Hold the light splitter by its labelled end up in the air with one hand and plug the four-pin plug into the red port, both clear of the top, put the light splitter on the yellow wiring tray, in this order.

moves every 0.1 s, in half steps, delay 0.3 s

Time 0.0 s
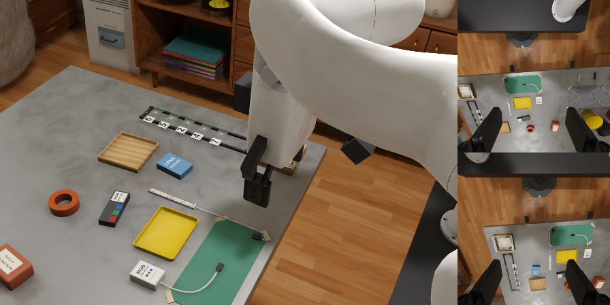C540 R543622428500600500451500413089e647571444 L519609371500600500450500413089e564574280

hold
R496502501500502500500 L500504502
R489506502498504500495 L501508506502500502494
R475516503496510499500 L501518513503500505500
R462524506496516499490 L502528519504500509488
R443534508495524497500 L502542527507498514500
R428540509493530496494 L504552536509498516492
R422546510490534498500 L504556538510498519500
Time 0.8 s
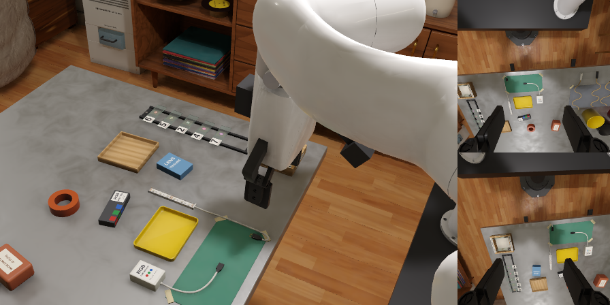C540 R538624429501600498445499417079e643571443 L519613373497600502450500413076e565574279

R418548511490536498494 L504562540510498519492
R415550512488536497500 L503562542512498519500
R414552510488534497495 L503564542512498519491
R415548512490534500500 L505562542512498519500
R413548512490536500497 L503560542512498519492
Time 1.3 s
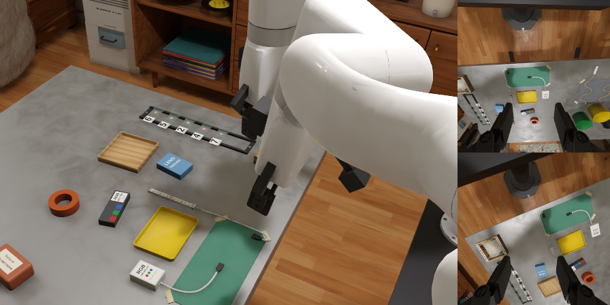C540 R518636431503599489422495437067e623575442 L520628384481598509452499412061e567575277

R416548510490536500500 L503562542512498521500
R415550512489536502500 L505564542512498521492
R415548512489536504500 L505562542510498519500
R414548510489534504496 L503560542510498519491
R414548510491534504500 L501562541512498521500
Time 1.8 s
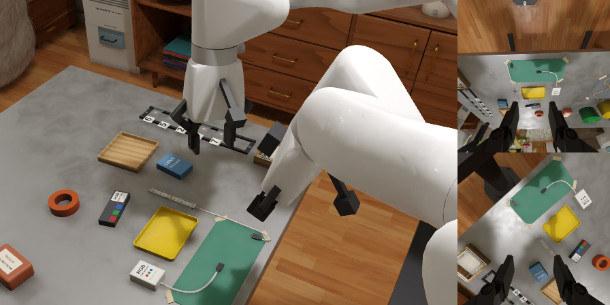C540 R497648434500598481407493463059e606582443 L521642394466593516454499411043e568574280

R413548512490536506500 L503562542512500521492
R413548512490536506500 L506560540512500519500
R415548512490534506497 L506560540510498519495
R424542510491530504500 L504556536509498516500
R437534509491526504500 L503546531509500514500
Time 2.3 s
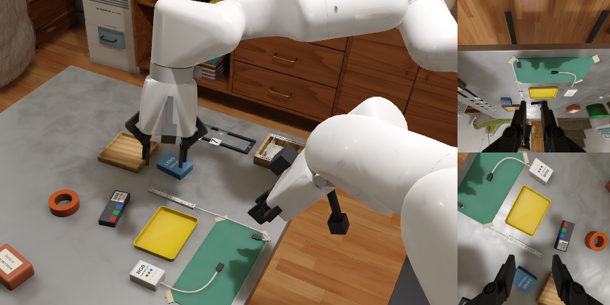C540 R473662437489596474401488498055e586600445 L522660406449582524456499410022e568572294

R454524504495520503500 L501530523508500510500
R469512499497512503500 L503520515505500507500
R483506502497506503500 L498508508
R493502503
hold
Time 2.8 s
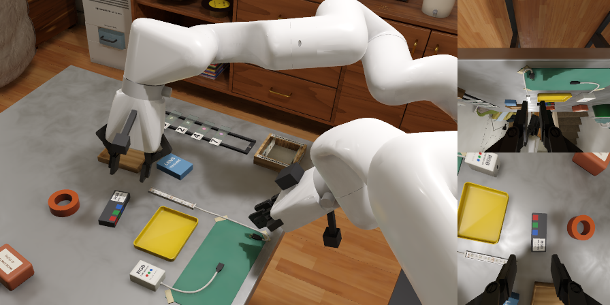C540 R458670438482594471403487519052e576617447 L523670413440575528457500410018e564571306

L500500500
hold
hold
hold
R500500500500500500492
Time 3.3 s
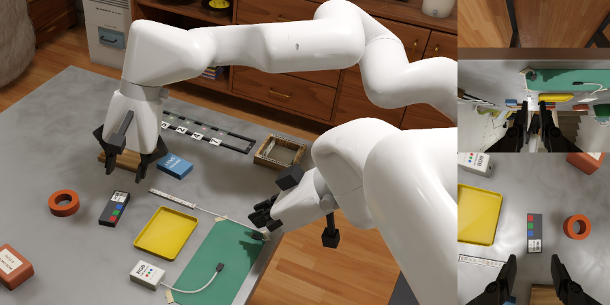C540 R458671439480593470403486521052e576618448 L523671413440574529457500410018e564571307

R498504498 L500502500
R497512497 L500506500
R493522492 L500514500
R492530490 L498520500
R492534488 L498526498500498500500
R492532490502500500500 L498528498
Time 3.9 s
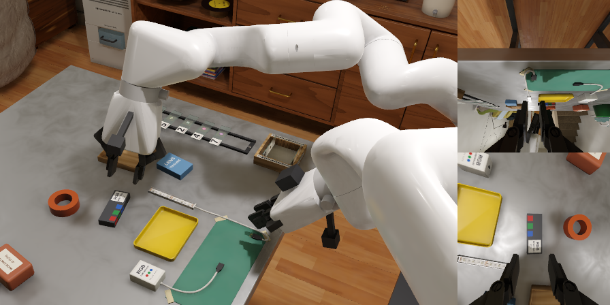C540 R457672438480594471403486521044e576619448 L523672413440574529457500410018e563572308

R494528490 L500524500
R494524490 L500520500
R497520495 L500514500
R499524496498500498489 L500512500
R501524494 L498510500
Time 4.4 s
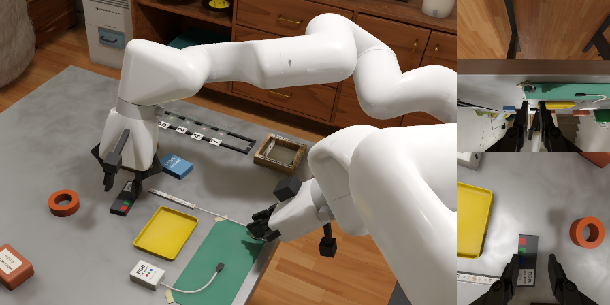C540 R455679436480594471403486520044e574623446 L522678413439574528458500409018e561572312

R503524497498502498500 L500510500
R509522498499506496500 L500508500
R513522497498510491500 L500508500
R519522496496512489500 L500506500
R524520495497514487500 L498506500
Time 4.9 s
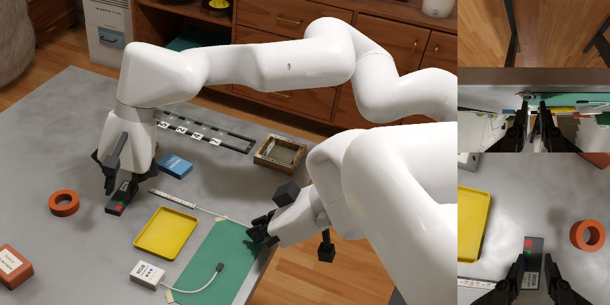C540 R455680435480594471403486521033e574624446 L522681412439574528458500409018e561572314

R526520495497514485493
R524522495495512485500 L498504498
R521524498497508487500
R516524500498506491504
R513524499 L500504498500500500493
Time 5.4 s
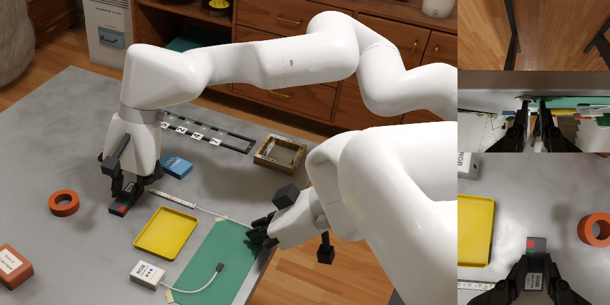C540 R459680434484594471405494532030e575620445 L522682413439574528458500409017e560573315

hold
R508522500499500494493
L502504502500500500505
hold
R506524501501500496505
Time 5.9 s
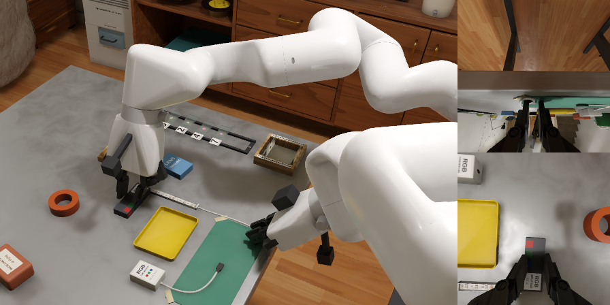C540 R461681433486594470407498536032e576618445 L522682412439574528458500409011e560572314

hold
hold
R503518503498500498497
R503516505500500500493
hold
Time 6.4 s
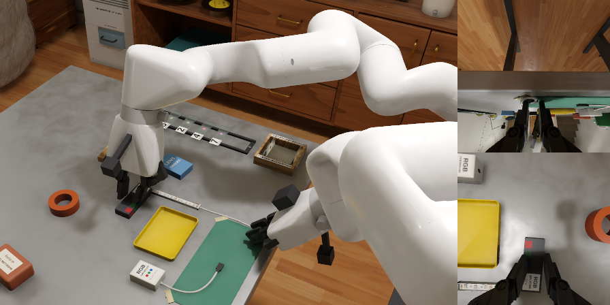C540 R461681433488595470407499536033e575620445 L522682412439574528458500409016e560573315

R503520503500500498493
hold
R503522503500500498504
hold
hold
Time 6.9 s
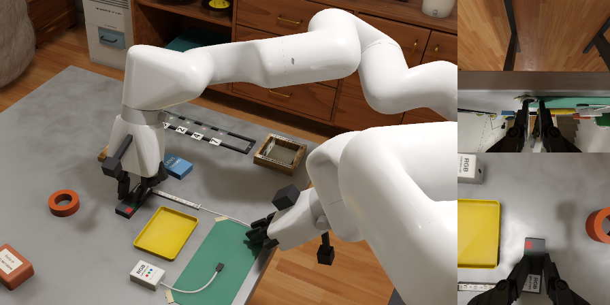C540 R461680433487594470407499536028e575619445 L522682412439574528458500409016e560573315

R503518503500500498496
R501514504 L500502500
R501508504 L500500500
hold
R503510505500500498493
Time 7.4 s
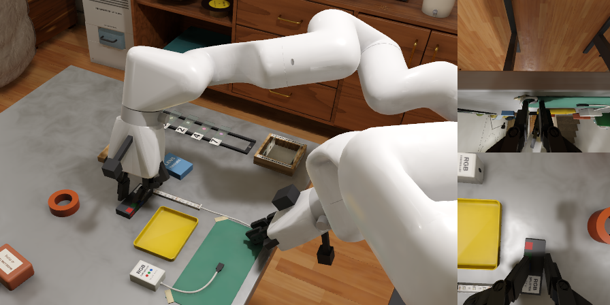C540 R461681433488595470407499536032e576619445 L522682412439574528458500409016e560573315

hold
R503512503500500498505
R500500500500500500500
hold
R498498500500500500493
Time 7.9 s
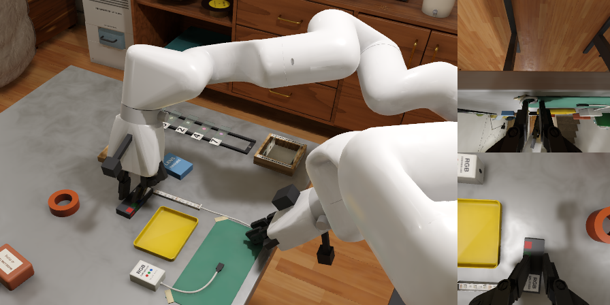C540 R461681433488595470407499536027e575620445 L522682412439574528458500409016e560573314

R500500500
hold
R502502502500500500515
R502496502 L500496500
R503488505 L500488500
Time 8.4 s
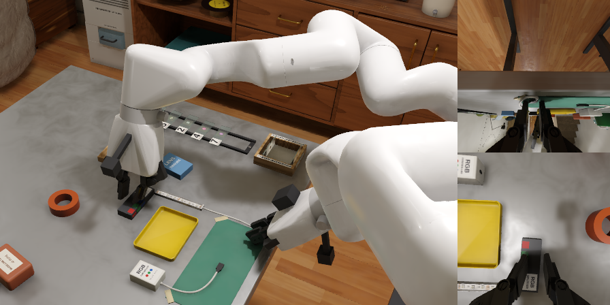C540 R461680433488595470407499536029e575620445 L522682412439574528458500409016e560573314

R508480512500504500500 L500478500500506500500
R513478523500508500500 L504470499500514500500
R519486533500510500500 L505464497500526500500
R521494533498510500500 L509462498500536500500
R519496527498508500500 L505468497500536500500
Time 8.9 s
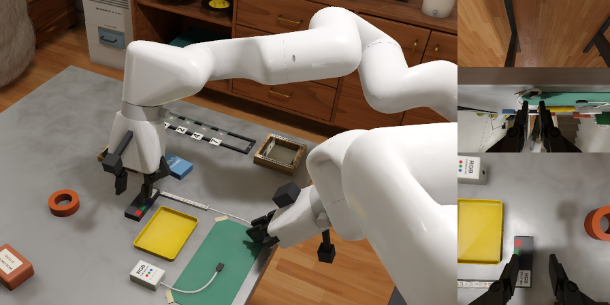C540 R462678434488595470407500537046e576618446 L523680412440574529457500410016e561572312

R513496517500506500500 L506478499500526500500
R507498508 L500490498500512498500
hold
R500500500 L498500500500502500500
hold
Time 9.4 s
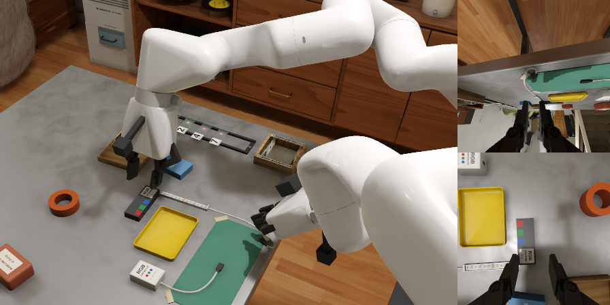C540 R466676442486594471410500544046e581608447 L524671412449574544435500424016e565571302

L500500500500500500500
hold
hold
R502500498500498500500 L500506500500504500500
R505502497500496500500 L500514498500508500500
R510506494500494500500 L501526494500512500500
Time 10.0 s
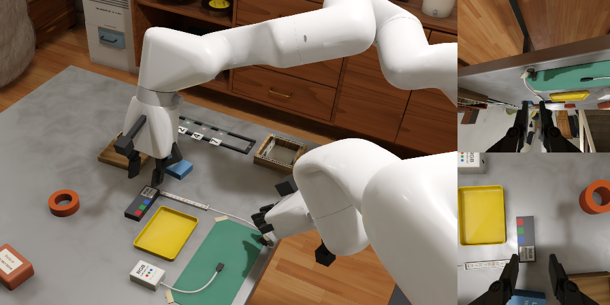C540 R467676442485595471410500544046e581607447 L524671411450574545433500426016e565571301

R512510492500494500500 L503534495500516500500
R508512492500494500500 L504538493498516500500
R504516493500496500500 L501534494500514500500
R501520494 L503526497
R499520494 L498518500
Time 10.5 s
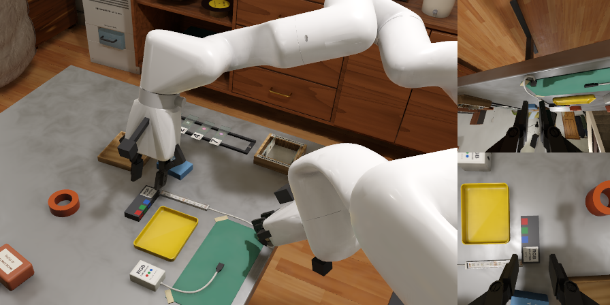C540 R469677441487595470409500540046e582606447 L525676411455574549426500433016e563571305

R497518493 L500512500
R497516493 L500510500498502500500
R498510498 L500506498
R498506498
hold
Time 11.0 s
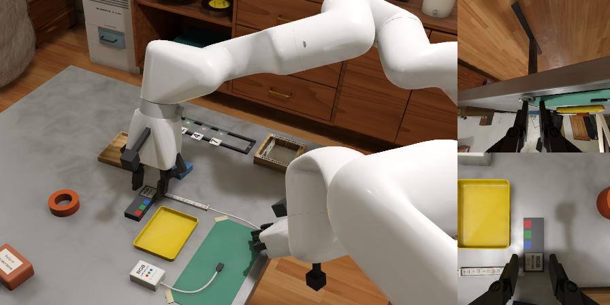C540 R469682439487595470408500539046e582607447 L525682410457574552423500436016e561572308

hold
hold
hold
hold
hold
R500500500500500500460 L498504500500500500484
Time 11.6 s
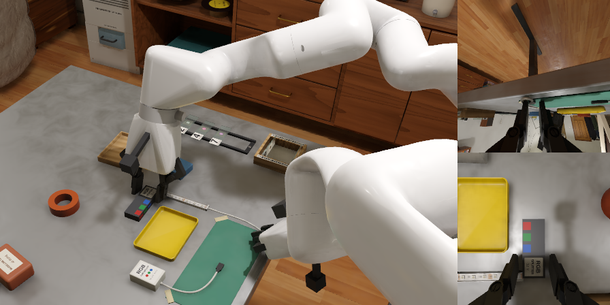C540 R468683439487595470408500539046e581607446 L525682410457574552422500437016e561572309

R500500500500500500460
R500500500500500500460
R500500500500500500463
hold
hold
hold
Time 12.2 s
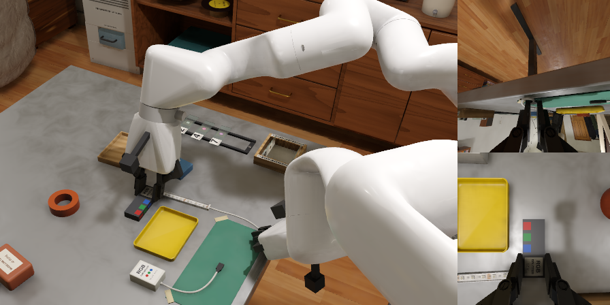C540 R468683439487595470408500539031e581607446 L524682410457574552423499437009e561572309

R500496500 L502500500
R502490500 L502496500
R502476498 L502486500
R507466497 L500476502500498500500
R520464492 L494472499500494500500
R538466486 L487468495500488500500
R556470477500502500500 L477464491502480500500
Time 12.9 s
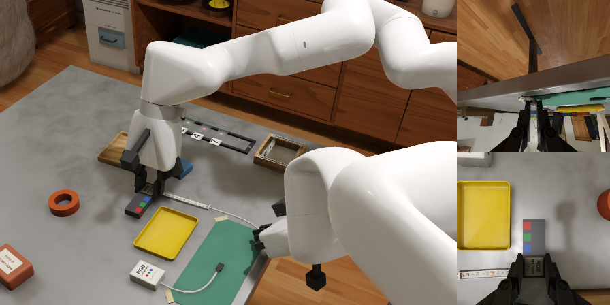C540 R469680438487595470408500539031e582606446 L525680410457574552423500437009e561572308

R568474472 L472464488502472500500
R574480469500502498500 L468466485500466500500
R577482468500502498500 L467464485500464500500
R577480468 L468468485500466500500
R576480470500502500500 L472472486500470500500
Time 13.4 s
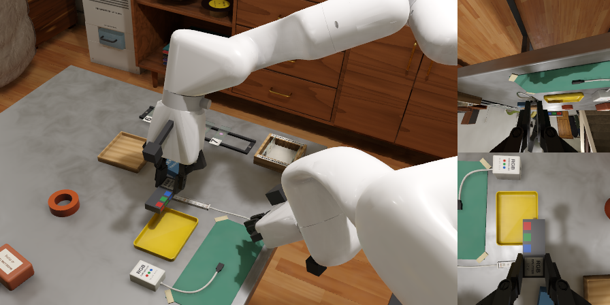C540 R482672434486594470408499540031e593593444 L520672408449574544435500424009e565571301

R566484471 L482482490500480500500
R558488476500502498500 L487488493500488502500
R545494481 L494494499500494502500
R534496485
R527498488
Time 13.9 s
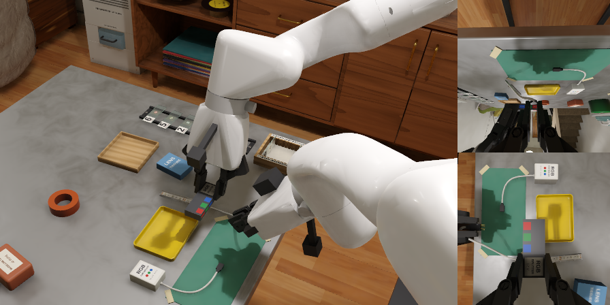C540 R501668426485594471409499542031e610580442 L513665404440574530455501411009e568571297

R523500491
R514498493
R507500495
hold
hold
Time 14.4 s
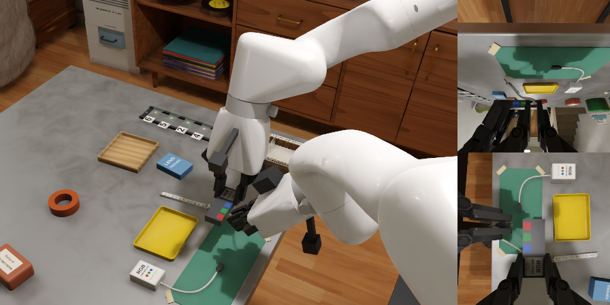C540 R509667422486595471409500542031e618576442 L512664404439574529457500410009e568571297

R500500500
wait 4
L500502502496500501500
L497502503493500503500
L499502506493502503500
L497502503
hold
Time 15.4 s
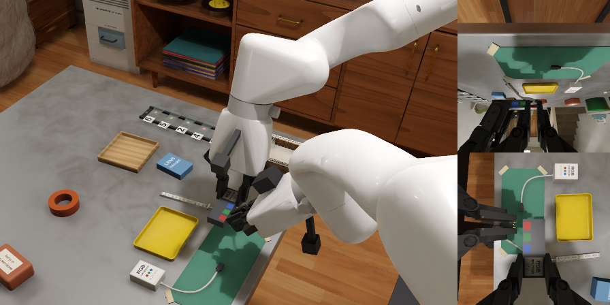C540 R509667422486595471409500542031e619576442 L512665404439574527457497410009e567571298

L496500501
L495500503
L493500503
L491500504500500502500
L487496505500502502500
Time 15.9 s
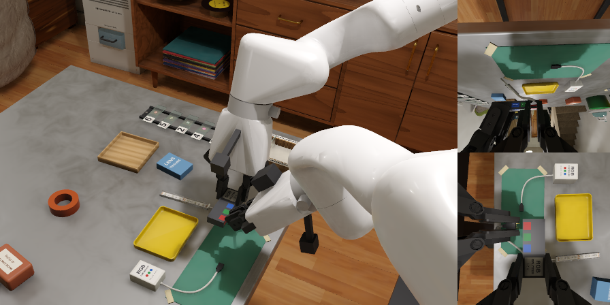C540 R509667422486595471409500542031e619576442 L511665405438574527456496410009e567571300

L484496507502502502500
L483496504501502504500
R505502495498498500500
L489498502
hold
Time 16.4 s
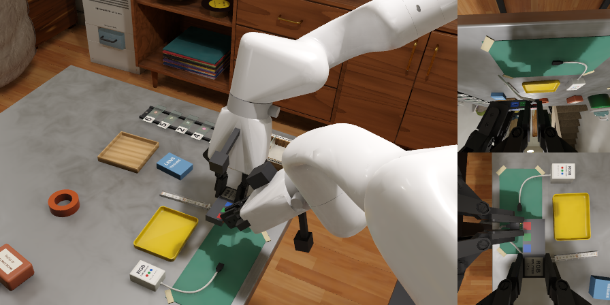C540 R509667423485595471410499544031e619576442 L509665406438574527455495411009e566571301

hold
L492498500
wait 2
L487496503502500502500
L483494504502502502500
L478494506
L479494504503500505500
L481494504503500505500
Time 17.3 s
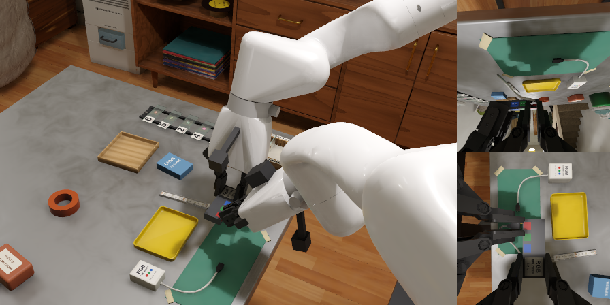C540 R508666423484594471411498545031e619576442 L508664407438573528454494412009e566571301

hold
hold
hold
hold
L487496501
hold
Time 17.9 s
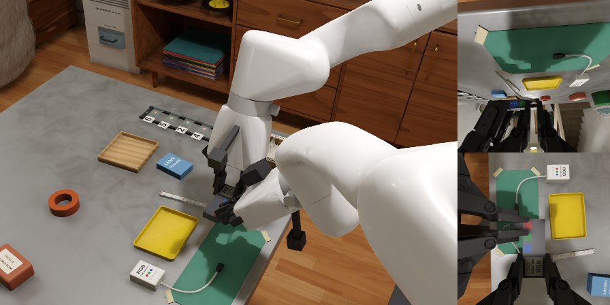C540 R508666423483594471411498546031e619576442 L507664408438572529453495412009e565571302

hold
L494500499500496500500
L501502496500494498500
R510506490 L505504495500494498500
L508504493500496498500
L509502496500496498500
L509502496
L506502499500498498500
hold
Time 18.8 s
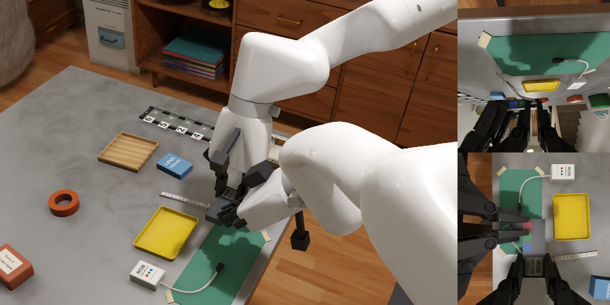C540 R509667422485594471410499543031e619576442 L508665407438574527456495410009e565571301

hold
hold
hold
L502500498500500500510
L502500498500500500508
L502500500
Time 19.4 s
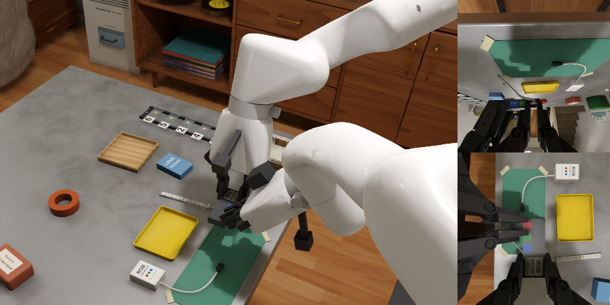C540 R510667422487595470409500542031e619576442 L509665406438574526457496410009e566571301

hold
L500498500
L502494498
L507488497
L511482494
